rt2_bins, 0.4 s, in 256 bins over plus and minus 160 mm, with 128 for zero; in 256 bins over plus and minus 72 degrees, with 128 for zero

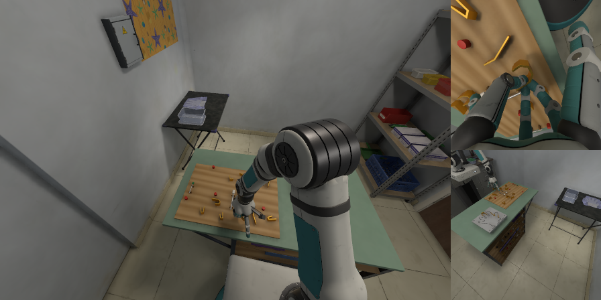R 396 195 909, 0 1 -100, -10 99 1, 1, tips 0 -7 145, 98 -32 141, 5 7 147, -6 7 147, -100 -32 140. Base. Head 11 44. Camera 21 205 1713, 70 14 -70, 20 -98 0

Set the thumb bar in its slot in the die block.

0 184 76 136 128 129 115 242 128 128 128 125 129 129 128 127 127 128 128 128 130 128 129 128 128 128 128 128
